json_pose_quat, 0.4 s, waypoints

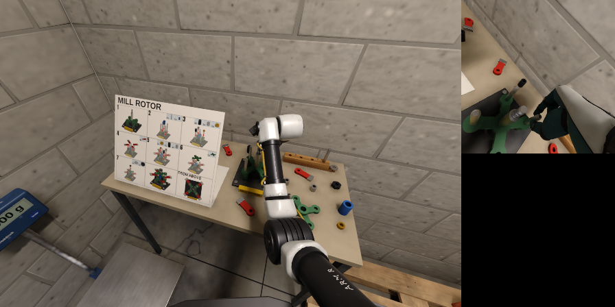R 646 -185 123, 1 0 -100, 100 -2 1, 2, tips 15 34 125, 16 58 126, 6 44 64, -10 41 58, -22 41 52. Base. Camera 90 -6 622, 74 -3 -67, -4 -100 0
{"arm": {"position": [0.646, -0.185, 0.123], "rotation": [0.001, 0.715, 0.699, 0.003], "gripper": 0.002, "thumb": [0.015, 0.034, 0.125], "index": [0.016, 0.058, 0.126], "middle": [0.006, 0.044, 0.064], "ring": [-0.010, 0.041, 0.058], "little": [-0.022, 0.041, 0.052]}, "base": [0.000, 0.000, 0.000]}

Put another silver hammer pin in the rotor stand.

{"arm": {"position": [0.648, -0.214, 0.168], "gripper": 0.021, "thumb": [0.015, 0.020, 0.125], "index": [0.015, 0.073, 0.126], "middle": [0.006, 0.044, 0.066], "ring": [-0.010, 0.041, 0.059], "little": [-0.022, 0.041, 0.054]}}
